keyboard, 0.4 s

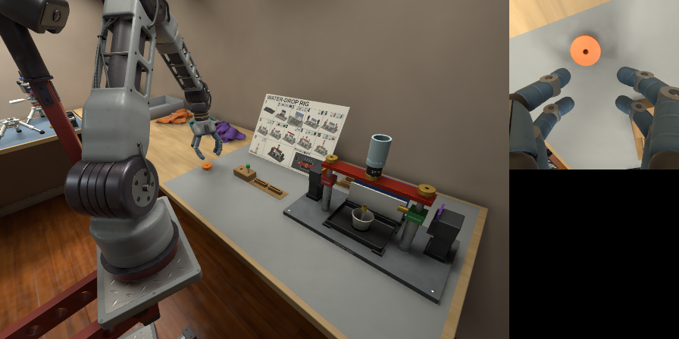R -225 442 891, 3 100 -7, 88 1 48, 49, tips 19 -33 147, 18 33 147, -18 33 147, -18 -33 146. Base. Camera 1291, -3 52 86, 100 6 0

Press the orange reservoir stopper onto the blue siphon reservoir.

> a18 f30 w14 i3 j1
